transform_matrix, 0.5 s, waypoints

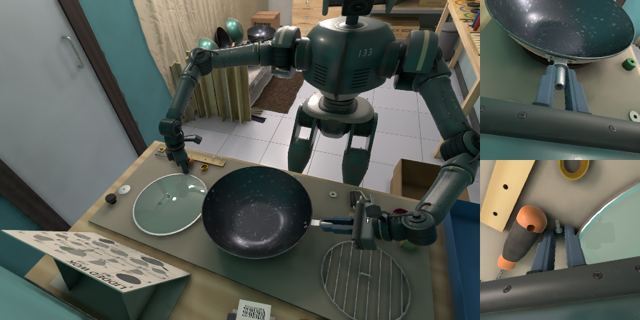R 460 -505 22, 0 1 -100, 68 74 1, 15. L 580 67 105, 1 -91 -42, -100 -1 0, 14. Base. Camera 1004 55 748, -63 -35 -69, -40 91 -10
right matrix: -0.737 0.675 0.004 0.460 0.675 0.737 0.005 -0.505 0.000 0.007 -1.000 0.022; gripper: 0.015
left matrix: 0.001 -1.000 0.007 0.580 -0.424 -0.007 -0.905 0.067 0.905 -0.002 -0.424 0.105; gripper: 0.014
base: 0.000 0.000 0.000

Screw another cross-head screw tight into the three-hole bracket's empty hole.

right matrix: -0.737 0.676 0.004 0.460 0.676 0.737 0.005 -0.504 0.001 0.007 -1.000 0.020; gripper: 0.010
left matrix: 0.000 -1.000 -0.001 0.579 -0.421 0.001 -0.907 0.066 0.907 0.001 -0.421 0.104; gripper: 0.000
